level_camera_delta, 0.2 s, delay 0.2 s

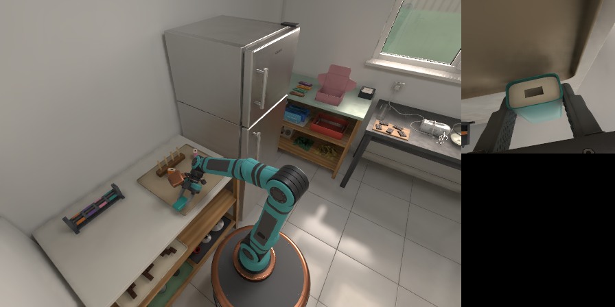R -262 987 700, -44 66 -61, 82 2 -57, 49. Base. Camera 1835, 0 67 74, 100 0 0

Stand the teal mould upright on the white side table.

R495454494533482502495 B500500500
